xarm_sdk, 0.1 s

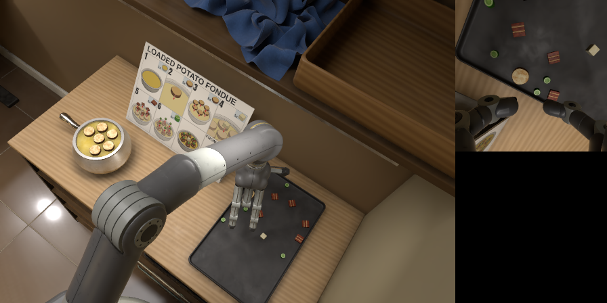R 681 138 881, -4 -2 -100, -71 -70 4, 32, tips 0 -29 158, 30 122 159, 0 26 160, -30 125 157. Base. Camera 285 -141 1923, 36 35 -87, 79 -61 8
arm.set_servo_cartesian([680.6, 137.9, 880.8, 177.5, 0.6, -45.3])
arm.set_gripper_position(180)
arm.move_thumb(0.0, -29.3, 157.9)
arm.move_index(30.3, 122.2, 159.2)
arm.move_middle(0.0, 26.3, 160.2)
arm.move_ring(-30.3, 124.5, 156.8)
base.move(0.0, 0.0, 0.0)

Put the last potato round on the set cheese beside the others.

arm.set_servo_cartesian([702.7, 136.1, 854.1, 178.5, 0.1, -45.2])
arm.set_gripper_position(178)
arm.move_thumb(0.0, -29.6, 158.0)
arm.move_index(30.3, 126.0, 156.3)
arm.move_middle(0.0, 25.9, 160.2)
arm.move_ring(-30.3, 124.3, 157.0)
base.move(0.1, 0.0, 0.0)
